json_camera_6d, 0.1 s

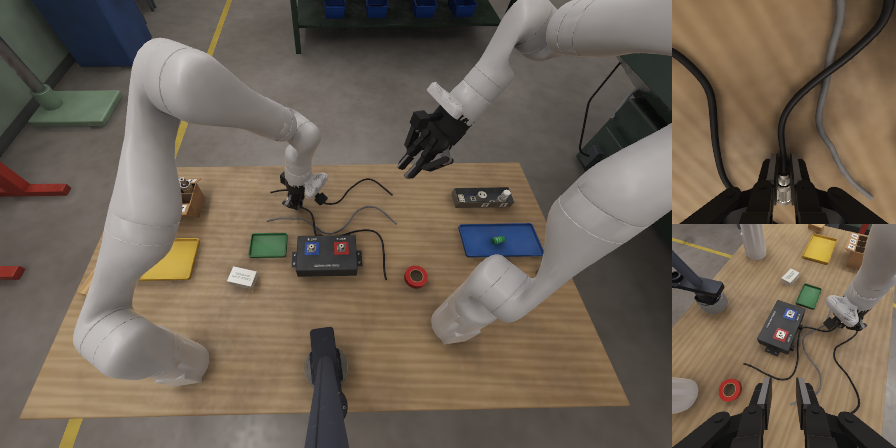R 168 -133 682, -53 63 58, -40 -78 49, 24. L -122 -68 967, -12 46 88, -54 71 -45, 11. Camera 1632, 0 -53 -85
{"right": {"position": [0.168, -0.133, 0.682], "rotation": [-0.753, -0.027, -0.657, -0.396, -0.779, 0.486], "gripper": 0.024}, "left": {"position": [-0.122, -0.068, 0.967], "rotation": [0.836, 0.523, -0.164, -0.535, 0.715, -0.450], "gripper": 0.011}}

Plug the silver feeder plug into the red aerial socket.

{"right": {"position": [0.168, -0.133, 0.682], "rotation": [-0.753, -0.027, -0.657, -0.396, -0.779, 0.486], "gripper": 0.024}, "left": {"position": [-0.121, -0.091, 0.949], "rotation": [0.837, 0.519, -0.172, -0.535, 0.716, -0.449], "gripper": 0.000}}
